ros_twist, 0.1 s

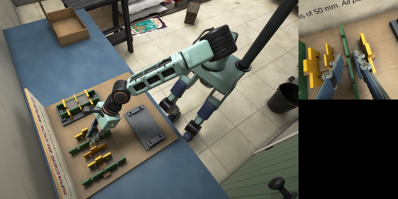R 771 -99 75, 57 -12 -81, -20 -98 1, 28. Camera 799 233 798, -40 -36 -84, -72 69 5

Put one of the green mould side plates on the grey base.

twist: {linear: {x: 0.018, y: -0.008, z: -0.054}, angular: {x: 0.00, y: 0.00, z: 0.00}}
gripper: {position: 0.028}
